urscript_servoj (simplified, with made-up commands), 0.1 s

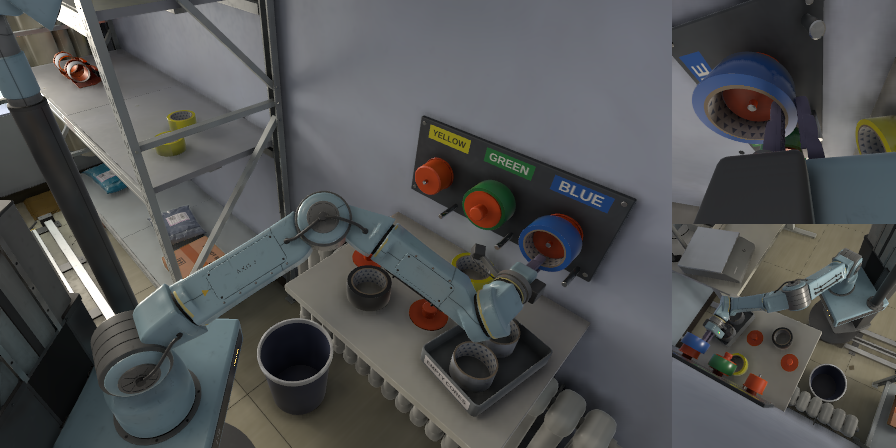R joints -33 64 -57 77 126 88 -49, 816 183 163, 73 68 1, 0 1 -100, 13. Torso joints 434. Base. Camera 419 -417 746, -1 77 -63, 100 2 1
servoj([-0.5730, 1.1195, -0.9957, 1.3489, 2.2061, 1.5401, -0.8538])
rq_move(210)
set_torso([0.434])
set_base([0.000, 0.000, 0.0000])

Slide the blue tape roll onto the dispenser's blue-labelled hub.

servoj([-0.5667, 1.1333, -0.9899, 1.3061, 2.2241, 1.5056, -0.8317])
rq_move(255)
set_base([0.000, 0.000, 0.0001])
